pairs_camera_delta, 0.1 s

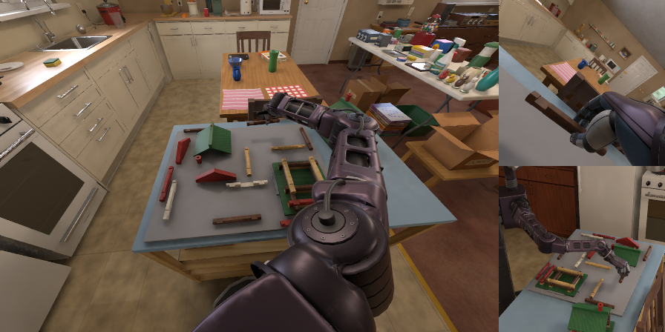R 80 -211 773, -1 48 88, -8 -87 48, 13, tips 12 25 104, 21 50 105, 5 52 104, -8 33 49, -18 34 44. Base. Head -45 49. Camera 1357, 0 -65 -76

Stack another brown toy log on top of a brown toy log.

position x=+35 y=+31 z=-27 rotation rx=-0.4 ry=-0.1 rz=+0.0 grip=-13 thumb thumb_x=+3 thumb_y=+14 thumb_z=-4 index index_x=-2 index_y=-8 index_z=-3 middle middle_x=+0 middle_y=-4 middle_z=-2 ring ring_x=+0 ring_y=+1 ring_z=-1 little little_x=+0 little_y=+0 little_z=+0 | base forward=+0 left=+0 turn_left=+0.0
